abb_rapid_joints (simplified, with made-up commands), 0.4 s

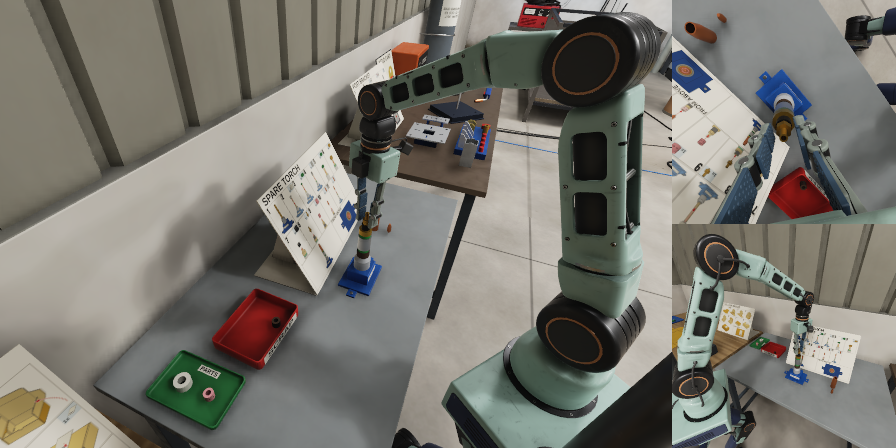R joints -8 18 3 101 -1 61 89, 490 84 216, 0 0 -100, -98 -21 0, 29. Torso joints 304. Base. Camera -54 491 721, 68 -40 -62, -49 -87 3
MoveAbsJ [-8.0,17.8,2.8,100.6,-0.8,61.5,89.1], v10, fine, tool0;
g_MoveTo 29.0;
Set_torso [304.3];
Set_base [0.0,0.0,0.0];

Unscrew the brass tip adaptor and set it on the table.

MoveAbsJ [-13.9,17.8,-4.7,100.6,2.0,61.4,138.5], v80, fine, tool0;
Set_base [0.1,0.1,0.0];
